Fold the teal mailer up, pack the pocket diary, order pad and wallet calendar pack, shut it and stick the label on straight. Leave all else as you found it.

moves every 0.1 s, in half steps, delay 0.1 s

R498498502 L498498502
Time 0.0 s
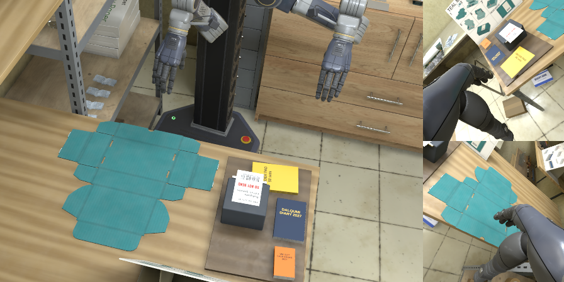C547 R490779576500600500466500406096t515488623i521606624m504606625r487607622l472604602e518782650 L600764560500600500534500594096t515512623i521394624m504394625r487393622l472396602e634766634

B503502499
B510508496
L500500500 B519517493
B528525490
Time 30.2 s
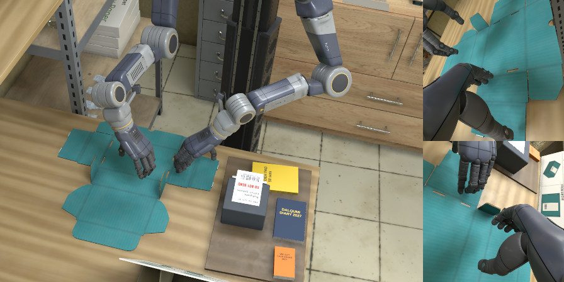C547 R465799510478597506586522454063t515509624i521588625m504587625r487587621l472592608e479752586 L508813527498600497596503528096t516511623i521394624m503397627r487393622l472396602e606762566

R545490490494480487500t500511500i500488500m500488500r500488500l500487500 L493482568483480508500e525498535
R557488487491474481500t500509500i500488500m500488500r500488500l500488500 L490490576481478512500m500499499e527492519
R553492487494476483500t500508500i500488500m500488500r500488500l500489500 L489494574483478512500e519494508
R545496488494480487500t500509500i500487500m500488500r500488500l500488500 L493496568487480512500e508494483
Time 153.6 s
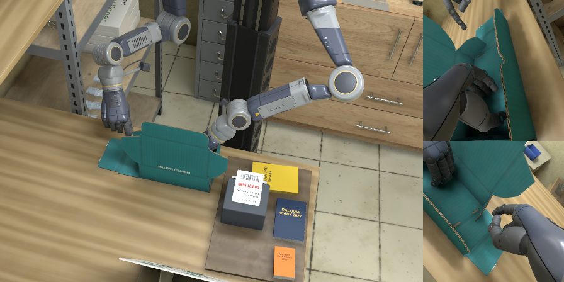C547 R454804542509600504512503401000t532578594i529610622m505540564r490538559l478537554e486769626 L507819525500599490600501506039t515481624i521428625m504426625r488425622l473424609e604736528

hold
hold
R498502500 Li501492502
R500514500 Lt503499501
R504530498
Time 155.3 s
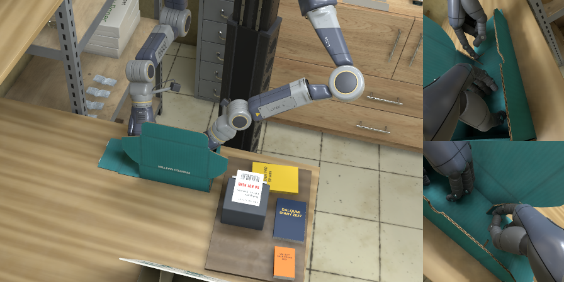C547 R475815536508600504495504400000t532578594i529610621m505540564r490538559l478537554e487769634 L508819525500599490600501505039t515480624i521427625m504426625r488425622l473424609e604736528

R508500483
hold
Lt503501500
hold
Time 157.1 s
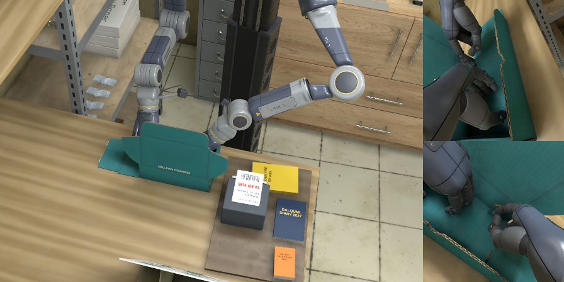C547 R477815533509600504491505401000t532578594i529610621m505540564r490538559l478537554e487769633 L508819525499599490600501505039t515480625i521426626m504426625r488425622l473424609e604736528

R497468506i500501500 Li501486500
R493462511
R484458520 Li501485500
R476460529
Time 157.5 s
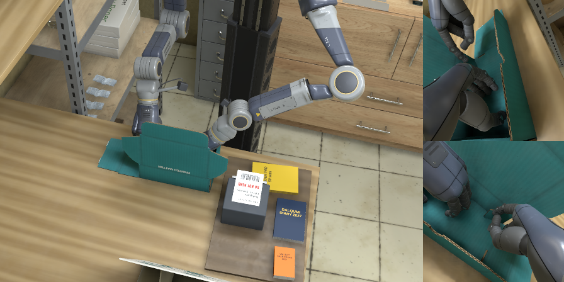C547 R476807535509600504491505400000t532578594i529611621m505540564r490538559l478537554e487769634 L508819525499599490600501505040t515480624i521425625m504426625r488425622l473424609e604736528

R477470527i500499500
R484482520
R491492509 Lt504504501
hold
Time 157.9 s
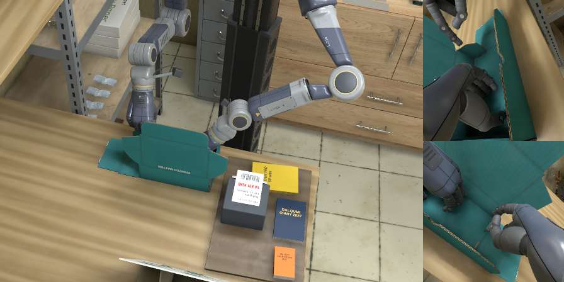C547 R472801541509600504491504400000t532578594i529610621m505540564r490538559l478537554e488769636 L508819525499599490600501505040t515480624i521425625m504426625r488425622l473424609e604736528

Li501487501
R498502500 Li500488501
hold
R497502504500502500500
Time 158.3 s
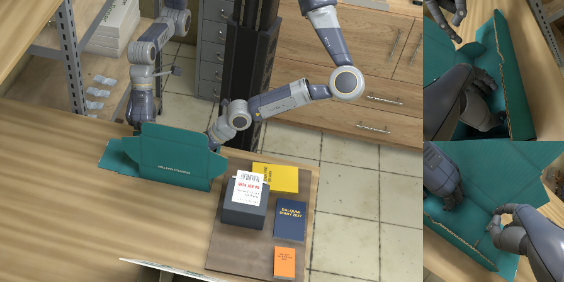C547 R472801541509600504491505400000t532578594i529610621m505540564r490538559l478537554e488769636 L508819525499599490600501505040t515480624i521425625m504426625r488425622l473424609e604736528

R494502517498506500500
R490504536496512502500 Li501489501
R486506560493518505500
R484508581491522505500
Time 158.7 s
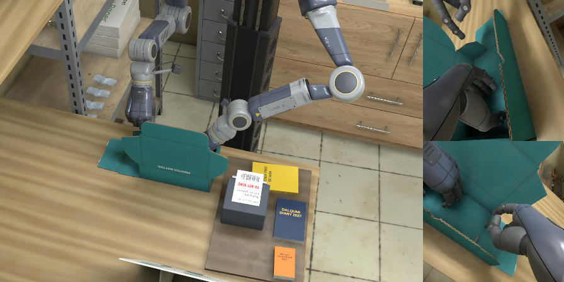C547 R471801546508600501484502401000t532578594i529610621m505540564r490538559l478537554e489768647 L508819525499599490600501505040t515481624i521425625m504426625r488425622l473424609e604736528

R484510591489526506500e508466622 Lt505504501
R483510587490526503500e509456616
R485512574492522503500
R489524556494516503500 Li501489502
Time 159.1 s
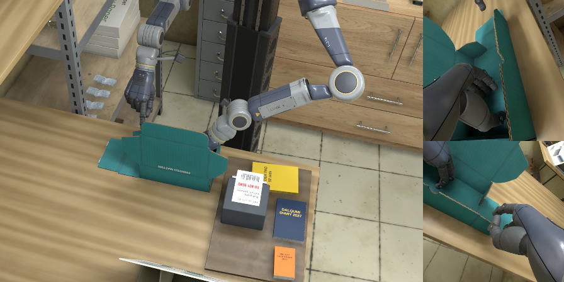C547 R467803566503600492466494406000t532578594i529610621m505540564r490538559l478537554e492759672 L508819525499599489600501505040t515481624i521425625m504426625r488425622l473424609e604736528

R496542535496508501500
R499550520498504500500 Li501489501
R499542510 Lt505504501i501489501
R499528504
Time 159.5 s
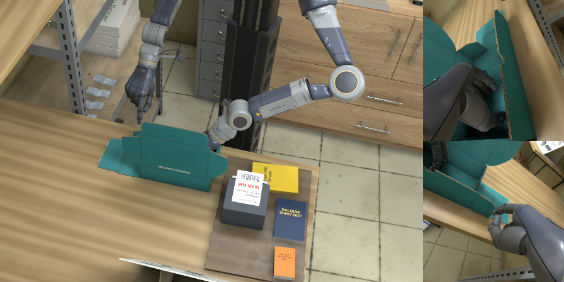C547 R467812573502599489461491409000t532578594i529610621m505540564r490538559l478537554e494755678 L508819525499599489600502505040t515481624i521426626m504426625r488425622l473424609e604736528

R498514500
hold
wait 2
Lt506504500
R498502498 Li502489500
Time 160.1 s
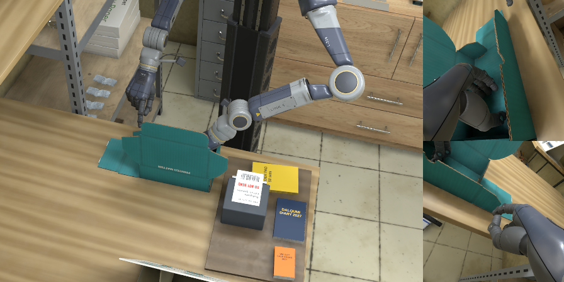C547 R467814573502599489461491409000t532578594i529610621m505540564r490538559l478537554e494755678 L507819525499599489600502505040t515481624i521426626m504426625r488425622l473424609e604736528

R498502496
Lt506503501
R498502498 Lt504503501i501493501
Lt501496500i500501500m501501500
Lt501491499i499505500m501503500
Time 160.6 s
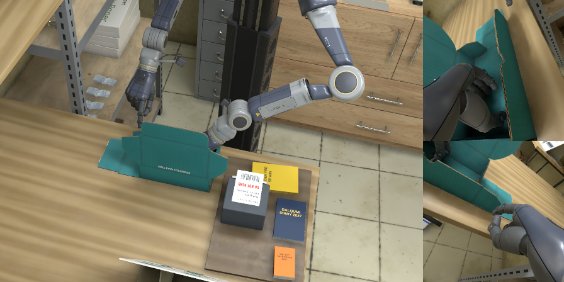C547 R467814573502599489461491409000t532578594i529610621m505540564r490538559l478537554e494755677 L507819525499599490600501505041t515481624i521425625m504426625r488425622l473424609e604736528

R498506496 Lt501486498i500507499m500504499
R496520488
R495530480 Lt502488499m500501500
R495534474 Lt502491499i501505500m500499500
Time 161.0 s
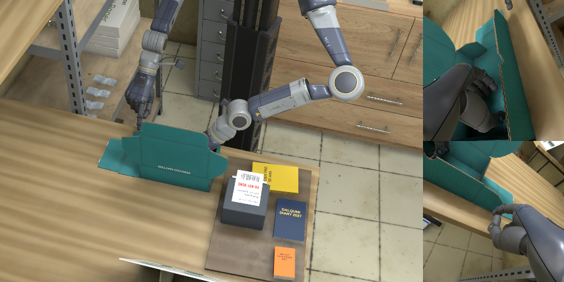C547 R466818571502599489461491409000t532578594i529610621m505540564r490538559l478537554e493757675 L507820525499599490600501506037t513480624i520426625m504429624r488425622l473424609e604736528

R490530471499496496500 Lt502494500i501504500
R483516464501490490500 Lt502496500i500503500m500498500
R482504456500484486500 Lt502497500i500502500
R488500451498480484500 Lt502498500
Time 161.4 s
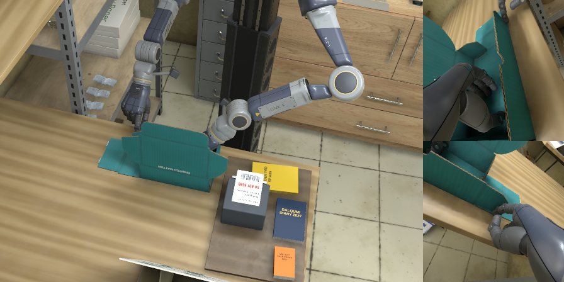C547 R464822563509599490467493406000t532578594i529609621m505540564r490538559l478537554e488762667 L507820525499599490600501506038t513480624i520426625m504428624r488425622l473424609e604736528

R494498450498474486500i500501500
R498498456499468490500 Lt502495500i501502500
R501496462499464494500 Lt502492499i501504500m500501500
R506498467499460496500i501502499 Lt502490499
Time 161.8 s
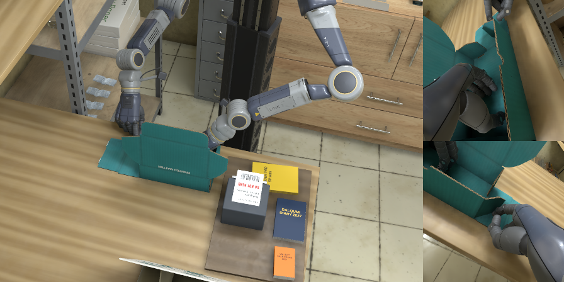C547 R463821554519598493489495401000t532578594i528609622m505540564r490538559l478537554e486767653 L507820525500599490600501506039t513481624i520426624m504427625r488425622l473424609e604736528

R508498471498458496500i501502499 Li501505500
R507498475498458500500i501502499
R503496479498458502500i501502499 Lt502491499i501504500
R504496483501458504500 Lt502492499
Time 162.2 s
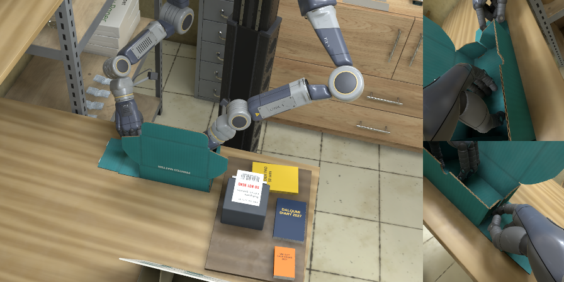C547 R465821549522598498521493402000t532578594i528610621m505540564r490538559l478537554e490769636 L507820525499599490600501506038t513481623i520426625m504428624r488425622l473424609e604736528

R504498485501458504500 Lt502493500
R504498485501458504500 Li500503500m500499500
R504496485501458504500i501501500 Lt502494500
R506496487501458504500
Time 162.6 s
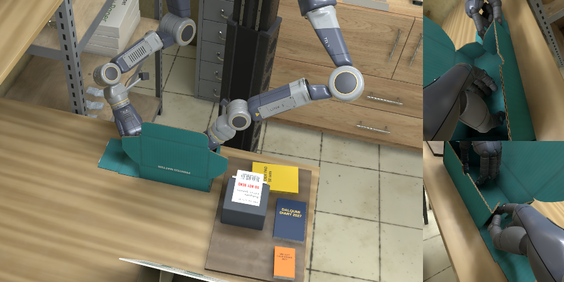C547 R466820546518598504551494414000t532578594i529611621m505540564r490538559l478537554e490768621 L507820525499599490600501506039t513480624i520426625m504428624r488425622l473424609e604736528

R507496489501458504500
R507496489501458504500
R507496489501458504500i501500500
R507496489501458504500
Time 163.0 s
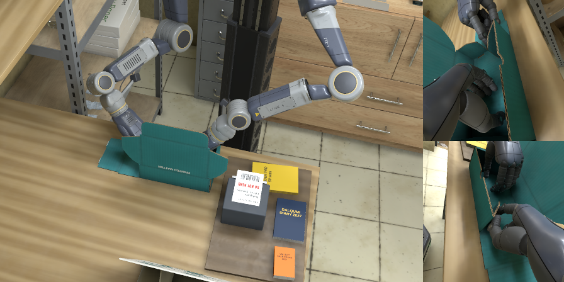C547 R467819544513599509576496435000t532578594i529611621m505540564r490538559l478537554e487765610 L507820525500599490600501505039t513481624i520426625m504427625r488425622l473424609e604736528

R505496491501462504500
R505496493500470502500
R503498496502478502500
Ri500499500
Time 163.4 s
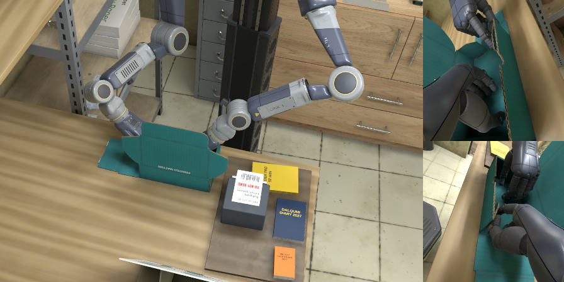C547 R468818542508599513589498455000t532578594i529611621m505540564r490538559l478537554e484763603 L507820525500599490600501505039t513481624i520426625m504427625r488425622l473424609e604736528

R500500500500498500500
hold
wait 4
R502502502
Ri500500501
